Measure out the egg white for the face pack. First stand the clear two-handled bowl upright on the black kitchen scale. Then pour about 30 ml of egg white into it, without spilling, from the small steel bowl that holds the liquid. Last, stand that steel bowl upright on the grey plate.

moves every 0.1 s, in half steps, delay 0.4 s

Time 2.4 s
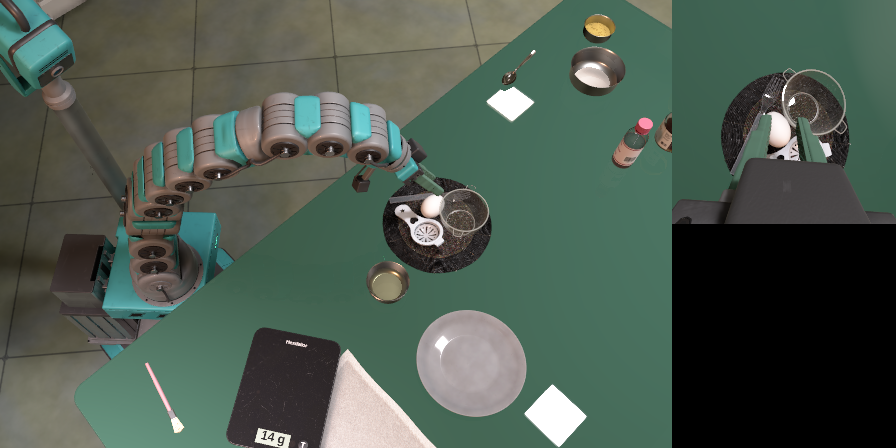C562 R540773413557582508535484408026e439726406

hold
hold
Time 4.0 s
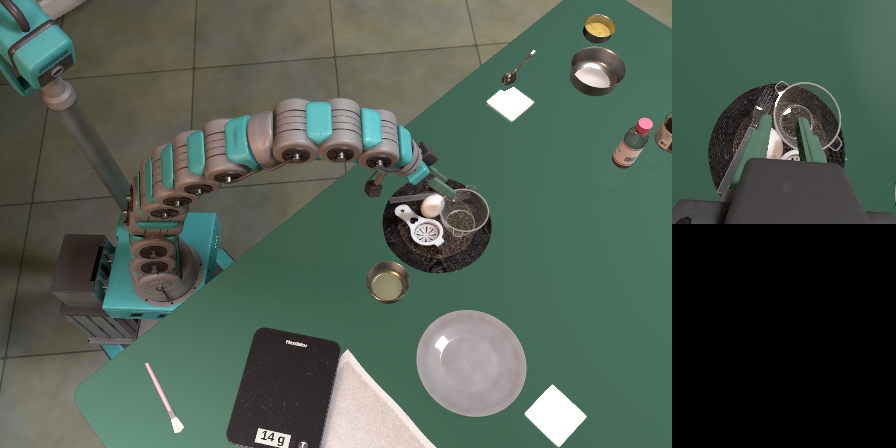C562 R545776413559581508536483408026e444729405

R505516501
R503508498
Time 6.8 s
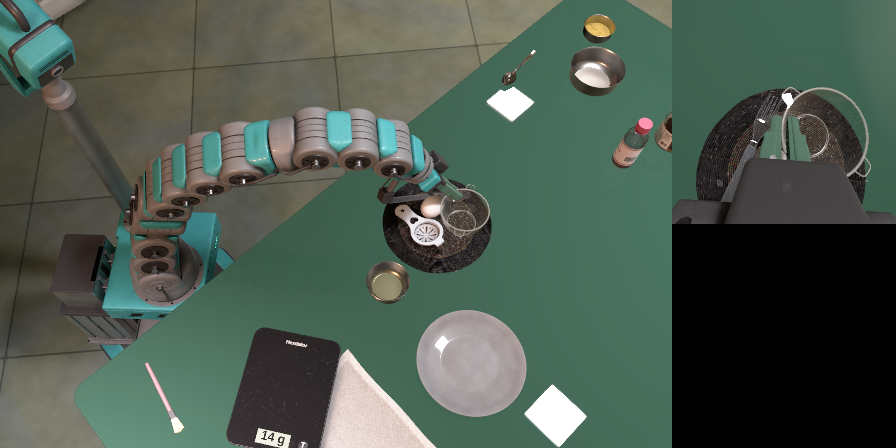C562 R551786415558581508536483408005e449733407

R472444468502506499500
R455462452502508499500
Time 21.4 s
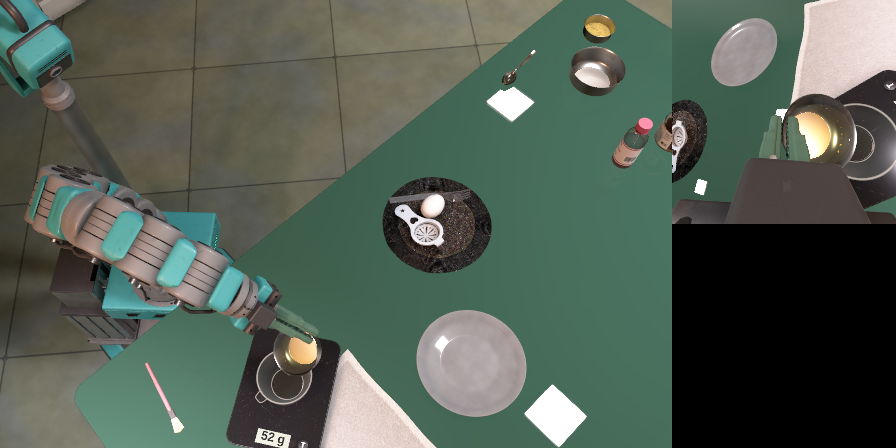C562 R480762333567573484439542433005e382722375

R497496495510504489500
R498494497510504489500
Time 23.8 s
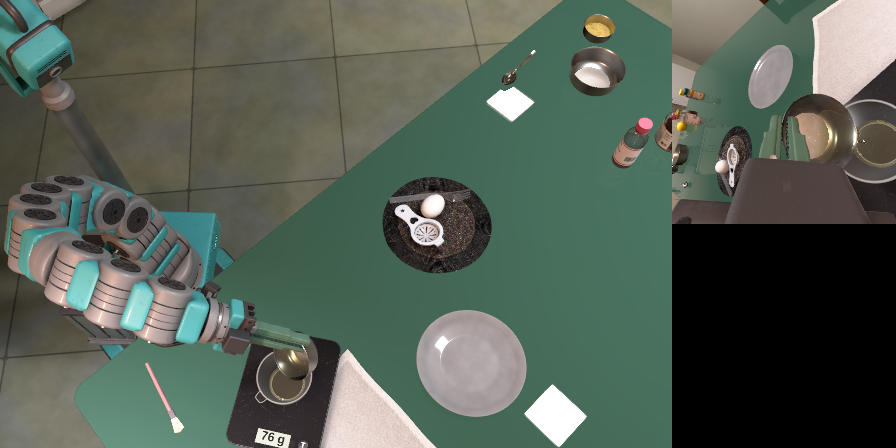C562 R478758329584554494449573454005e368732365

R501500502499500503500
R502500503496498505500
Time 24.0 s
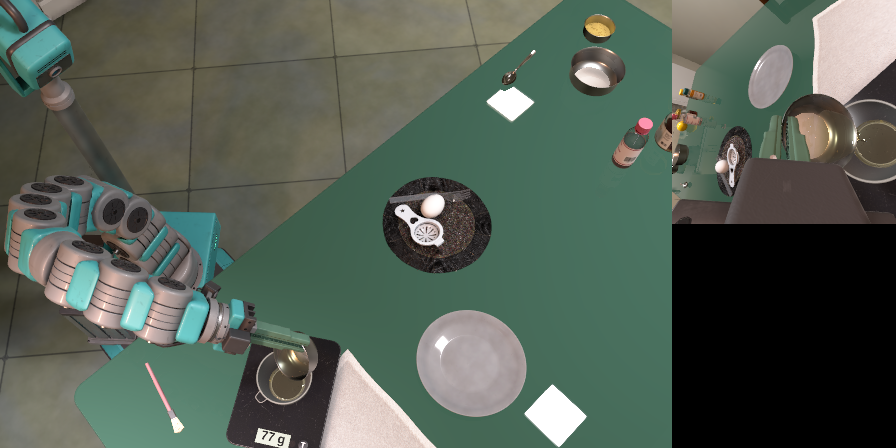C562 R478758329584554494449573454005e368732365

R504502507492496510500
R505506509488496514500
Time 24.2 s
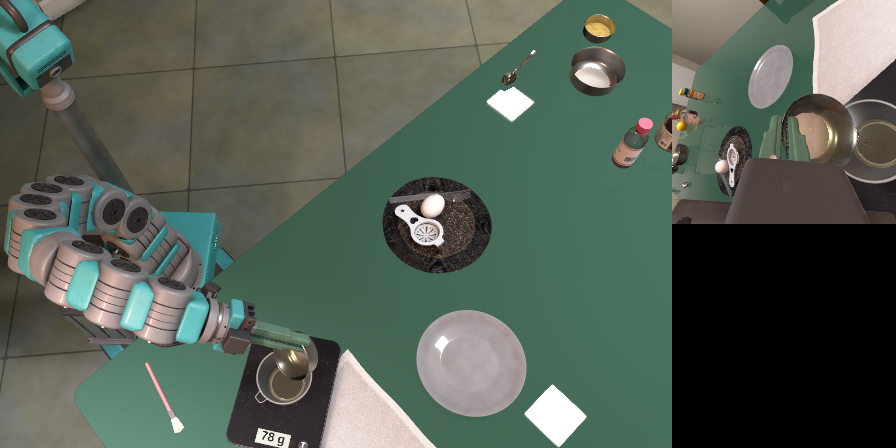C562 R478758329584554494449573454005e368732365

R506508510482494517500
R508510514478492522500
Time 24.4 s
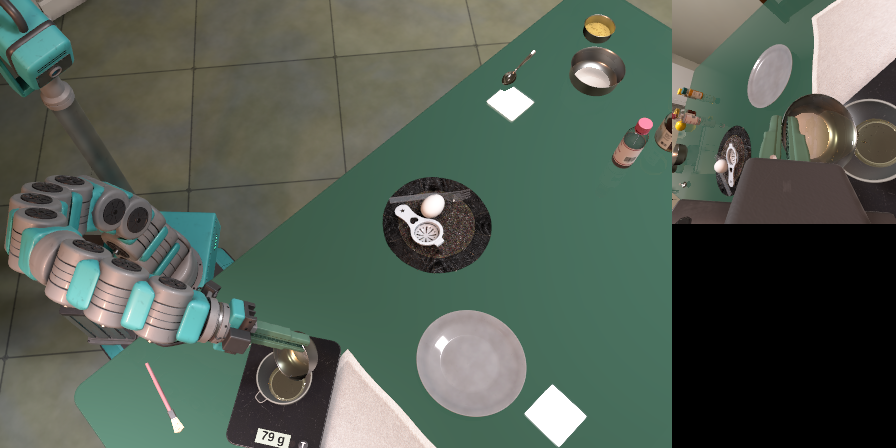C562 R478759329583555494449573454005e369731365

R511512514475490524500
R515514514475490524500
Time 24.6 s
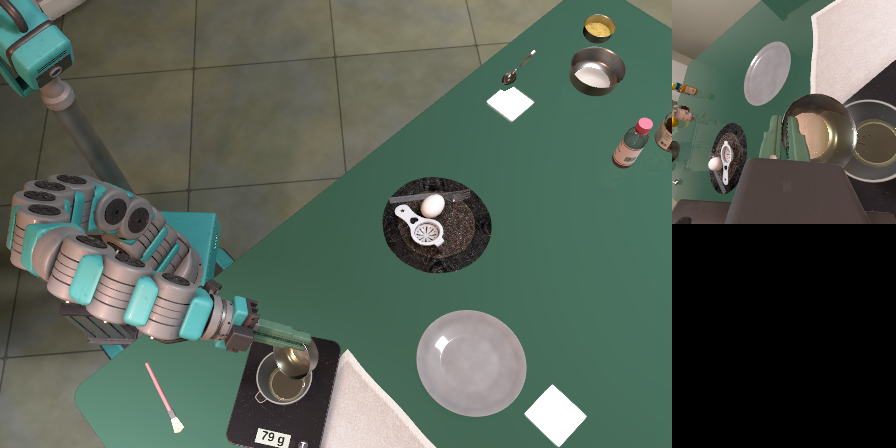C562 R478759330581558493447568450005e370730366

R523516512475492524500
R531514509473492525500
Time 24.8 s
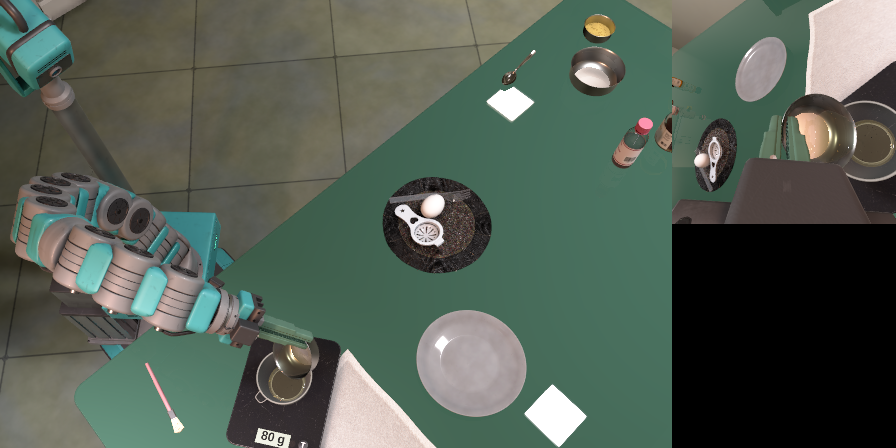C562 R479760331577563491443561444005e373728368

R543512509472492524500
R552512509471492522500
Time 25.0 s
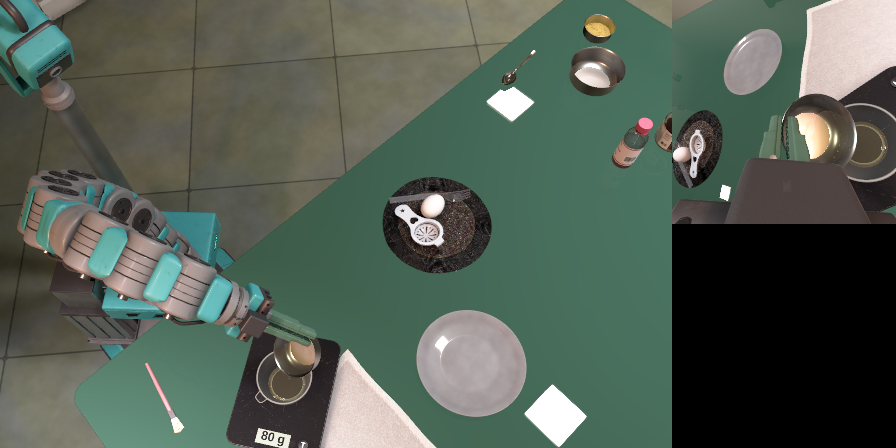C562 R480761332571569487440549436005e378725372

R557512506469494523500
R560510504471494522500
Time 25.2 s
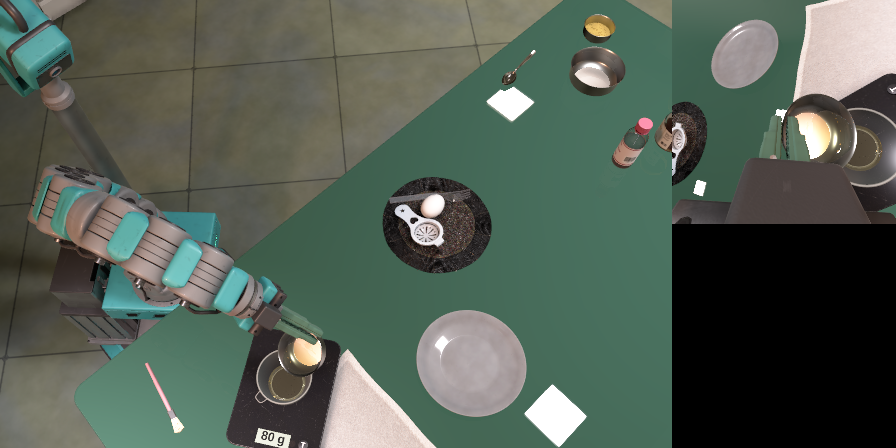C562 R483763333565574482438537431005e384722375

R566514505473492521500
R570516505475490517500
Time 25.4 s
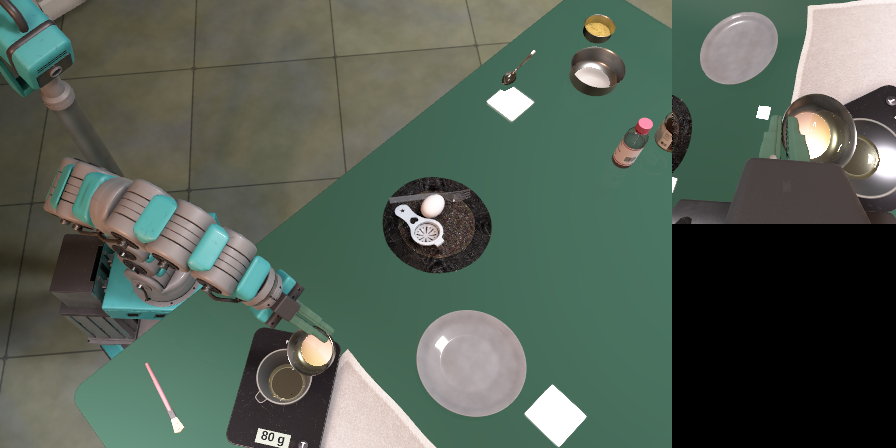C562 R488765335558578476438523425005e392720379

R575516504480490514500
R581520503486490511500
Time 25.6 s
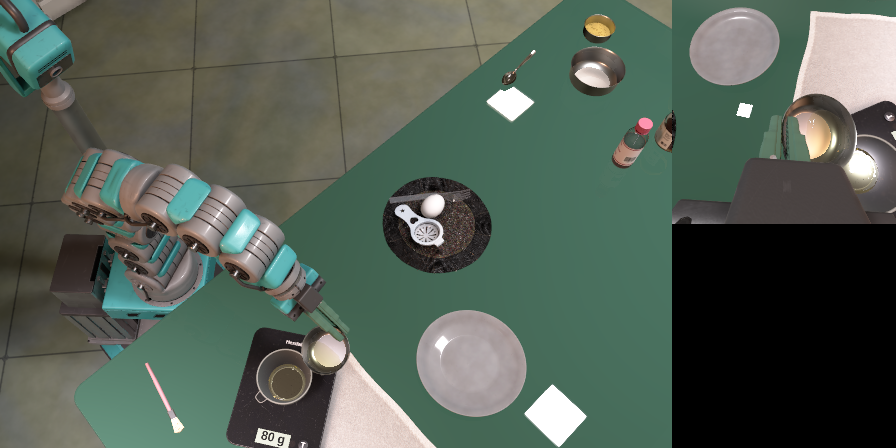C562 R494766335552579468438509422005e402719384

R590524503491490505500
R598526505496488500500
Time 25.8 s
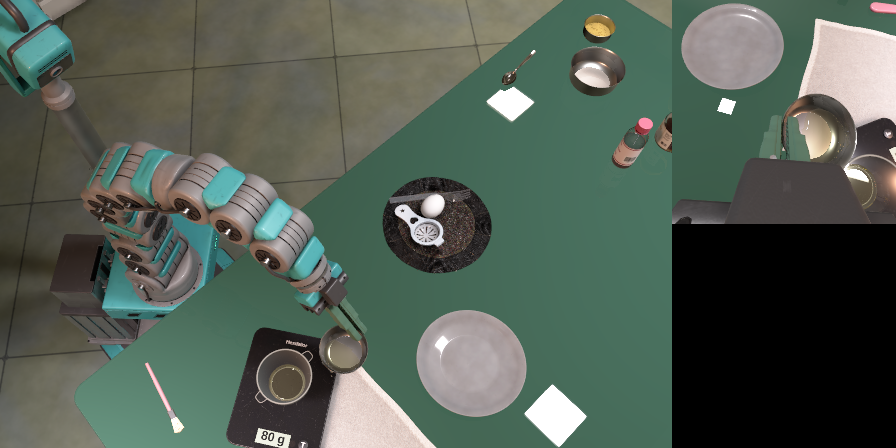C562 R502768336547580462441496420005e413720388

R601530505497488499500
R602528503498486497500
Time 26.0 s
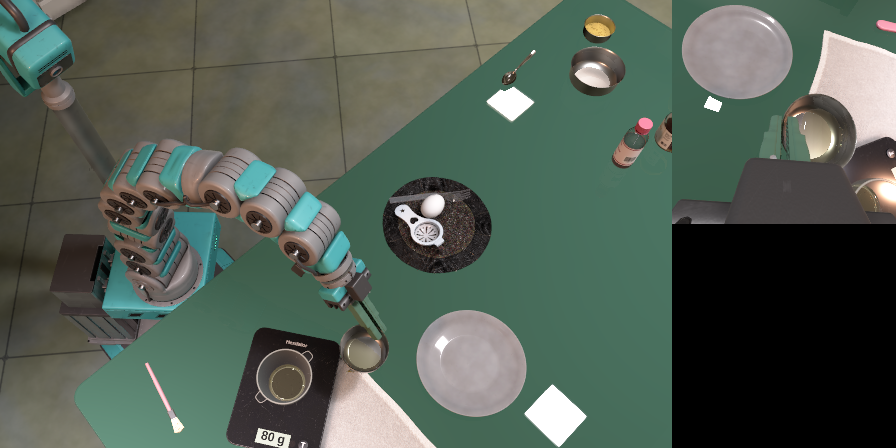C562 R508769336544580459443489418005e423722390

R600530504501486497500
R594524502500488496500
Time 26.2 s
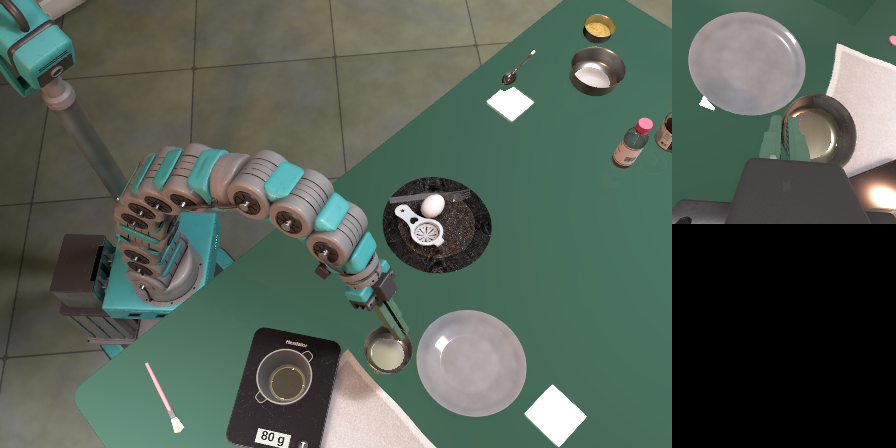C562 R521773337544580458448485416005e433725390

R580522501499490498500
R560516504499492498500
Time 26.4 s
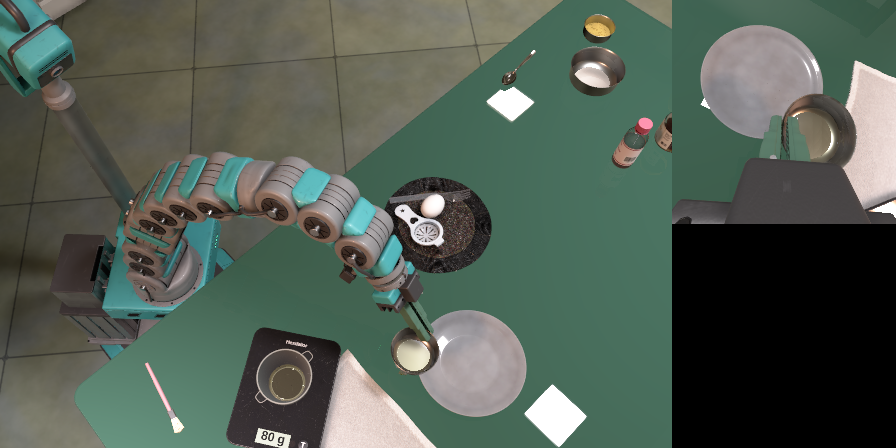C562 R532776337545580460452484414005e442729388

R540508502
R523504500499498498500
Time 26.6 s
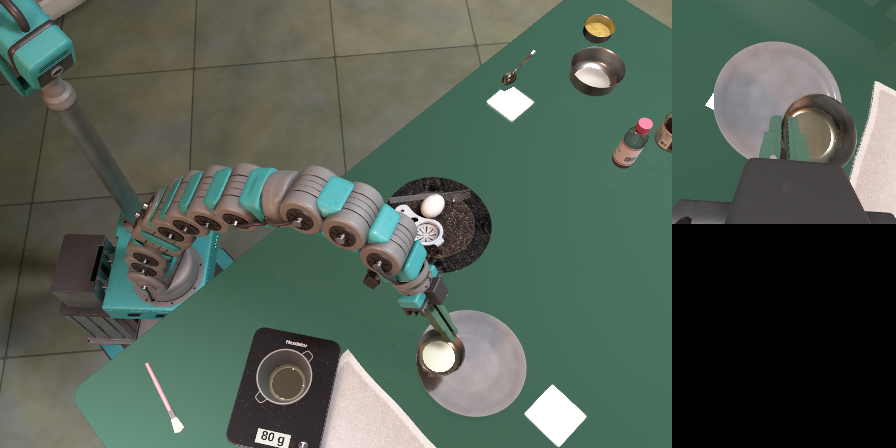C562 R541779338547580462455484412005e452735386

R509498499
hold
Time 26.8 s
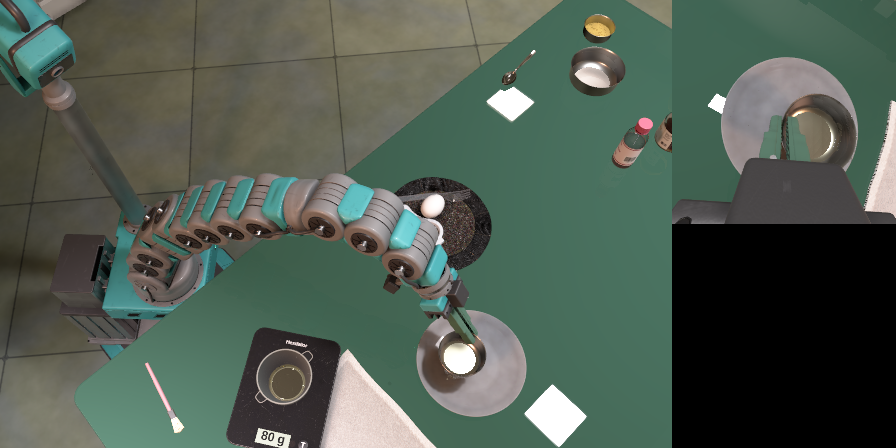C562 R552782338549580464459484410005e461741385

hold
hold
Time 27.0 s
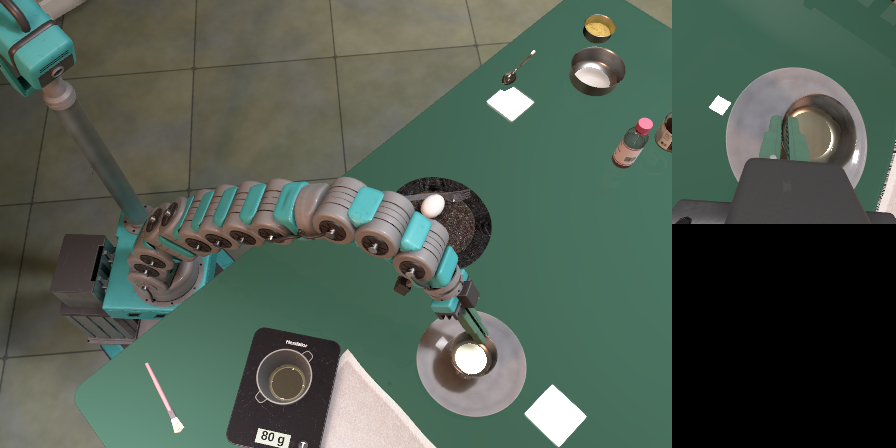C562 R556783338550579464460484410005e465744384

hold
hold
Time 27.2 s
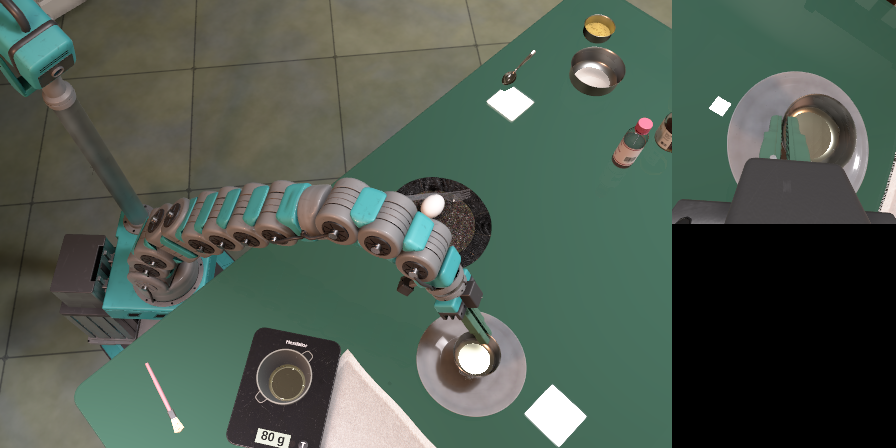C562 R557783338550579464461484409005e467745384

R497498499
hold
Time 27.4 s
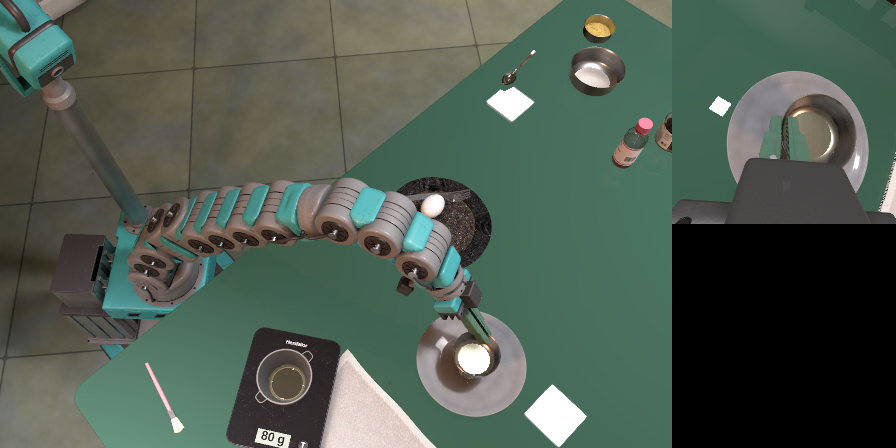C562 R557783338550579464461484409005e467745384

hold
hold
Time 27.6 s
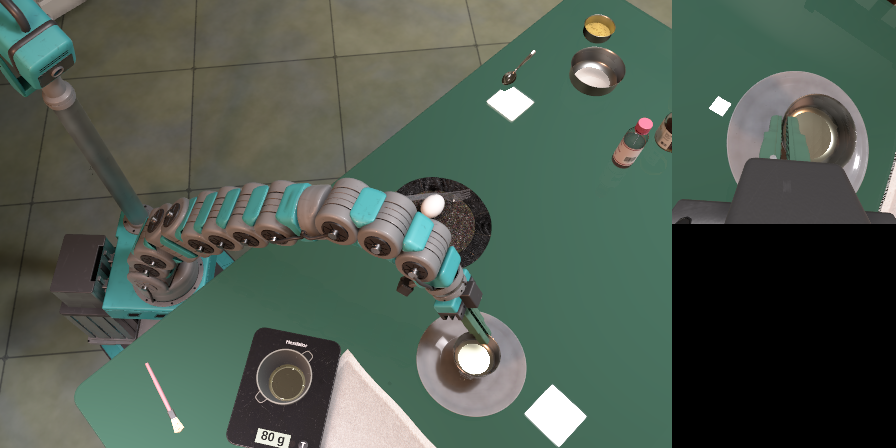C562 R557783338550579464461484409005e467745384

hold
hold
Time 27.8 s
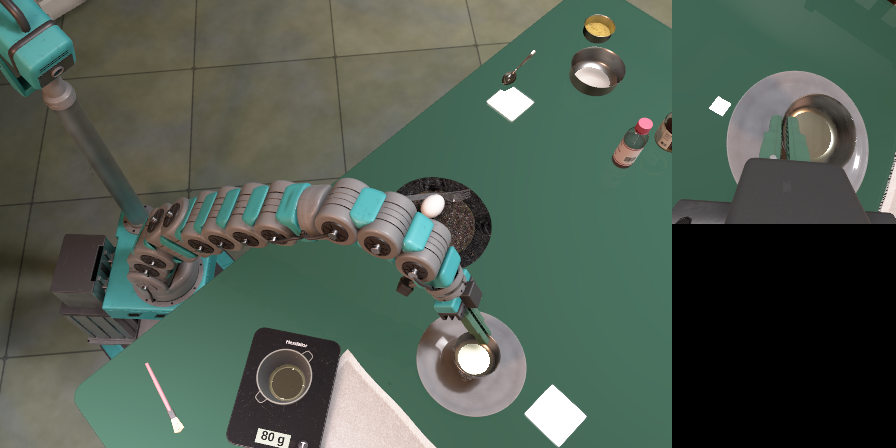C562 R557783338550579464461484409005e467745384

R497502499
R497510499
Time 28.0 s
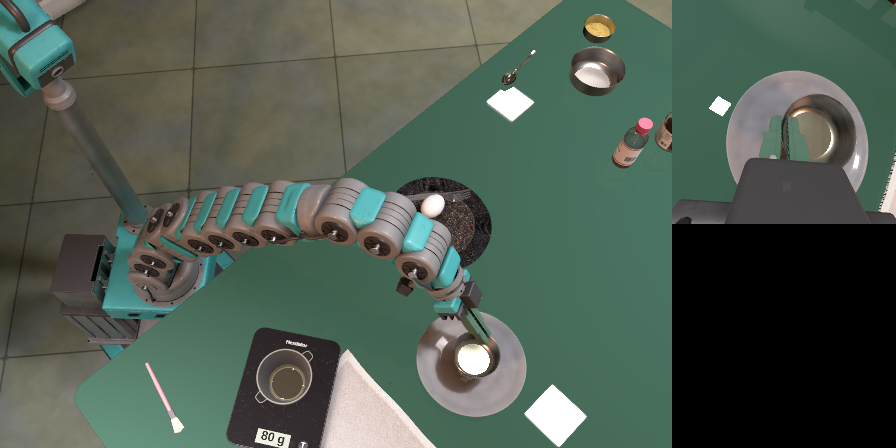C562 R557783338550579464461484409005e467745384

R497516499
R498520501
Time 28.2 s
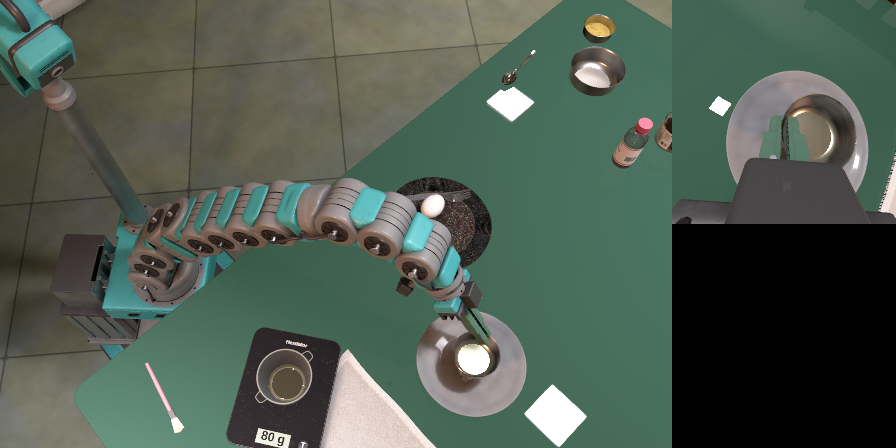C562 R557783338550579464461484409005e467745384

R498522501
R498522501
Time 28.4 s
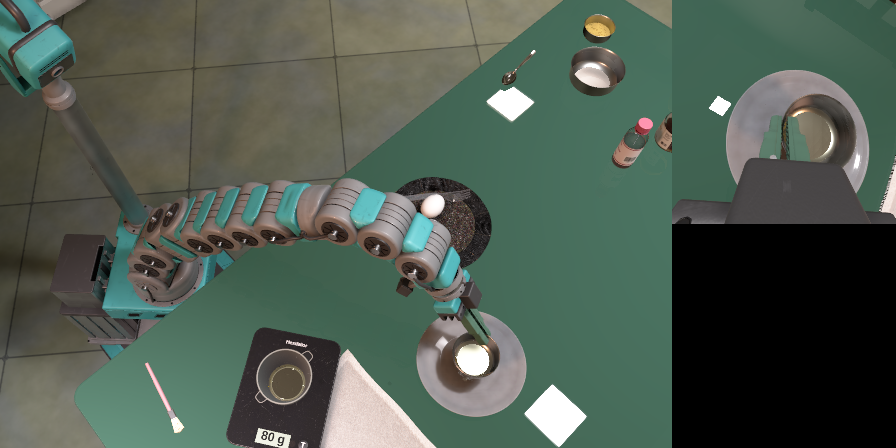C562 R556784338550579464461484409005e466745384

R499512498
R497504499500498500517
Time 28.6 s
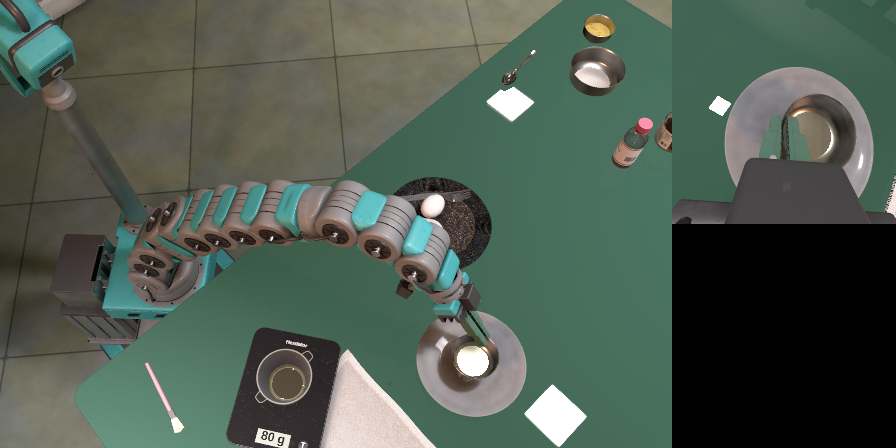C562 R556787338550579464461484409005e466745384

hold
hold
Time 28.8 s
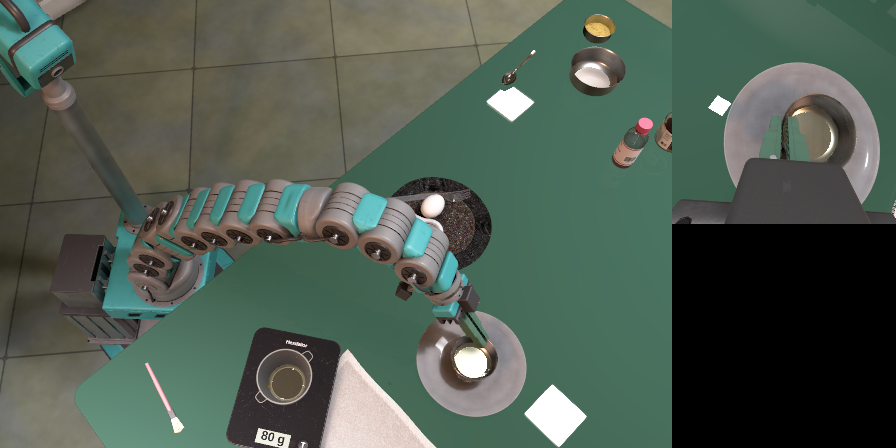C562 R556789338550579464461484409005e465745384

hold
hold
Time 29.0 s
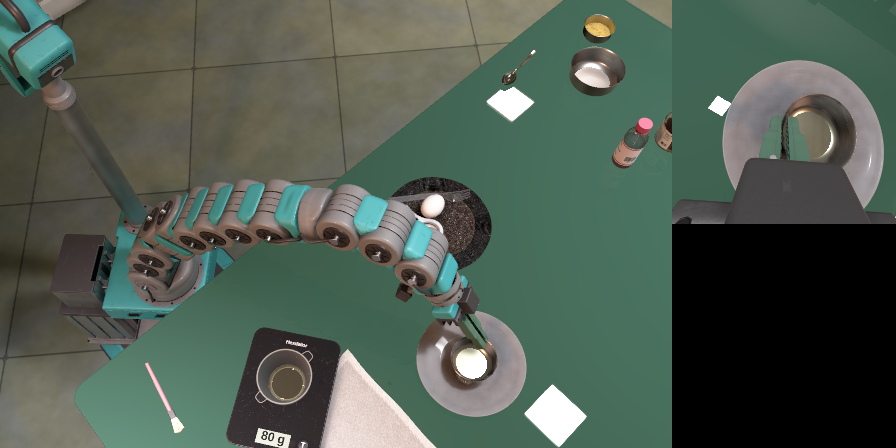C562 R556790338550579464461484409005e465745384

hold
hold
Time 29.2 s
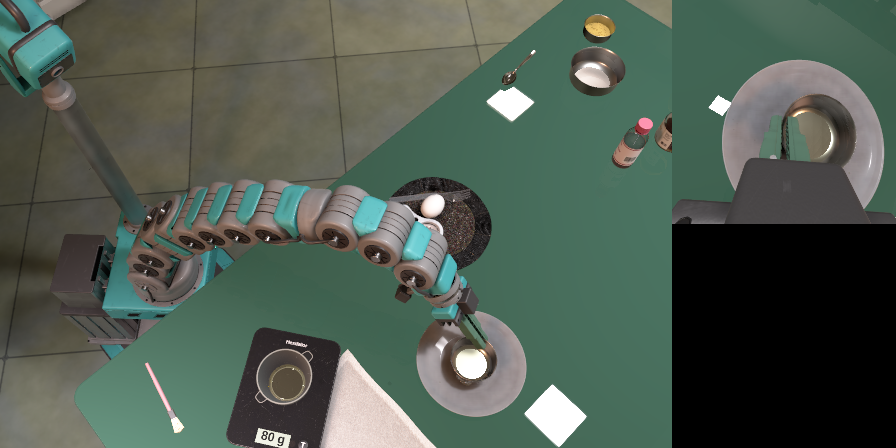C562 R556791338550579465461484409005e464744384

hold
hold
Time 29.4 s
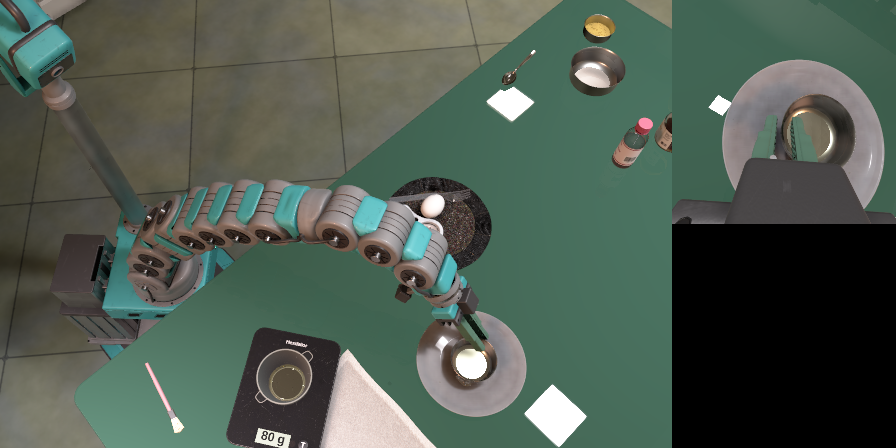C562 R556791338550579465461484409014e464744384

R497494502
R495486503500500500505
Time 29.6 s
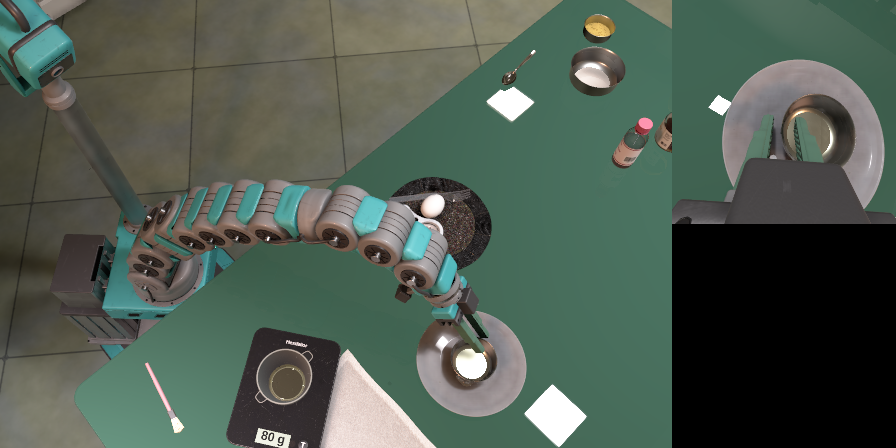C562 R556791338550579465461484409022e464744384

R491472505
R486460508502500499520
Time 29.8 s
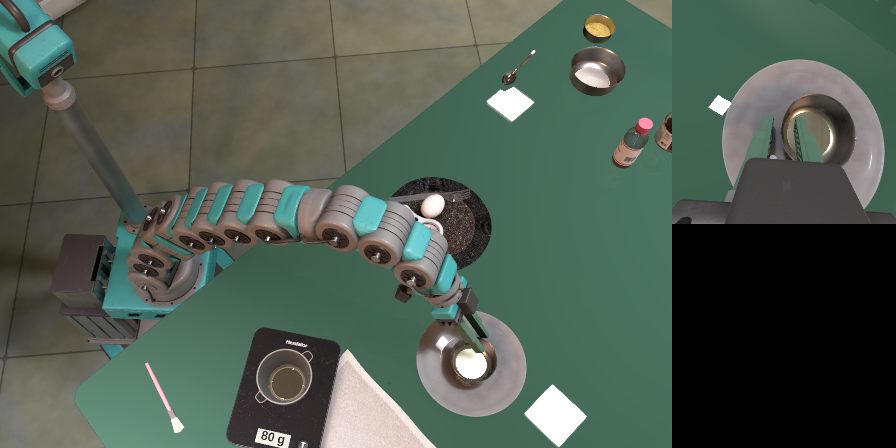C562 R556791338550579465461484409022e464745384

R478446513
R472440519500500500516
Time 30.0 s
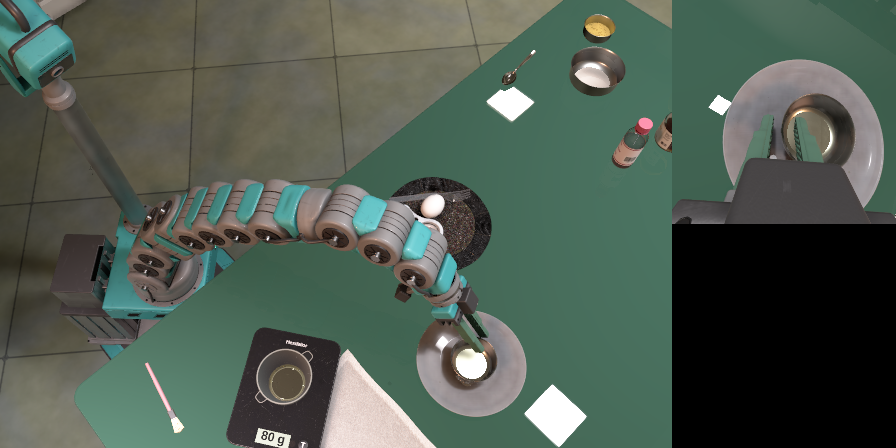C562 R556790339550579465461484409022e464744384

R464438526
R461438528
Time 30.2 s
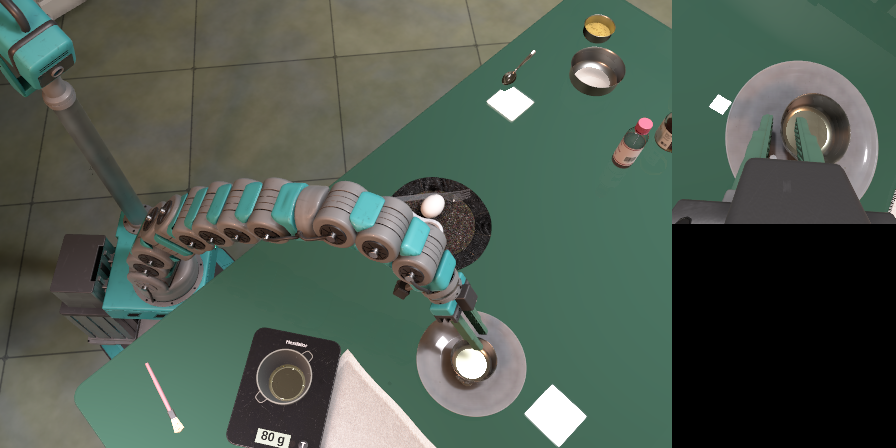C562 R555787339550579465461484409028e464744384

R461444525
R468456521
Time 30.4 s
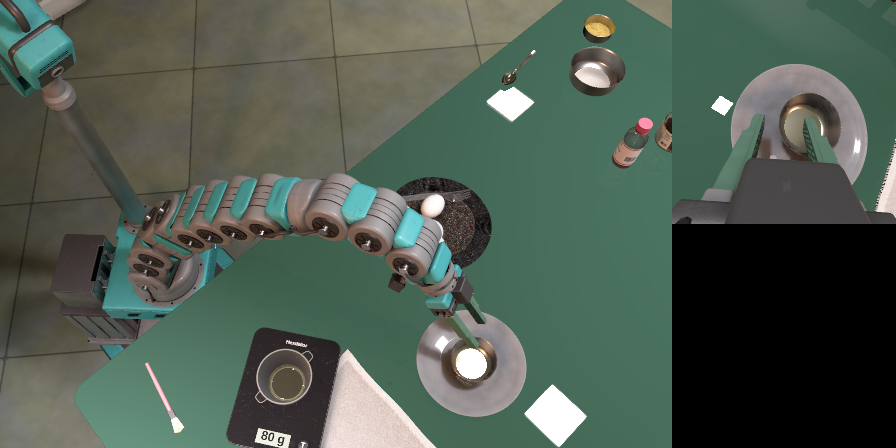C562 R553782340551579465461485409041e462741385

R478472513
R486484508
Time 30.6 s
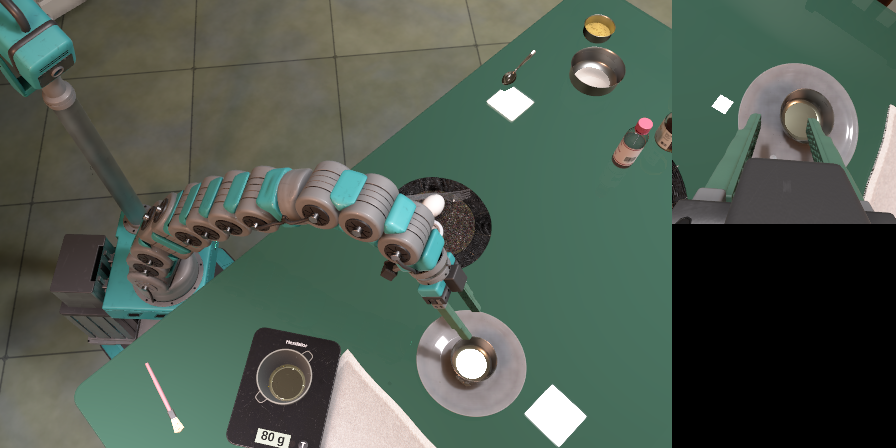C562 R549774344550579465461485409048e459738387

R493492504
hold
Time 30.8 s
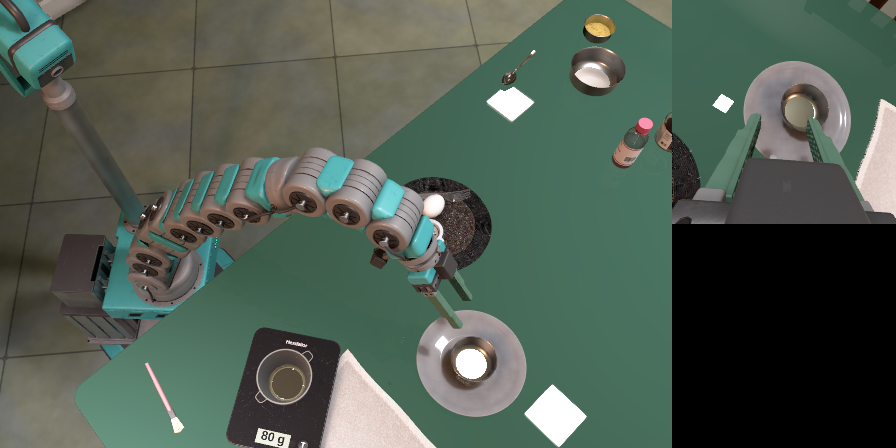C562 R545770346550579465461485409048e456735389

hold
hold
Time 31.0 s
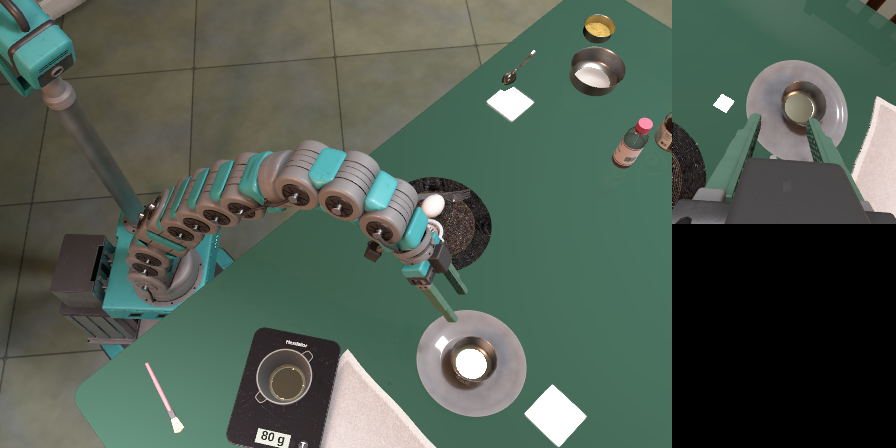C562 R543766348551579465461485409048e454733390

hold
hold
